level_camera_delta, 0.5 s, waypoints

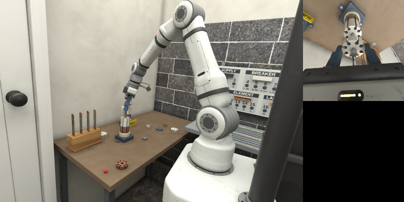R -127 252 884, -27 96 -5, 15 -1 -99, 51. Base. Camera 450, 2 23 97, 100 -9 0

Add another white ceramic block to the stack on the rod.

R501523500494501540495 B500500500
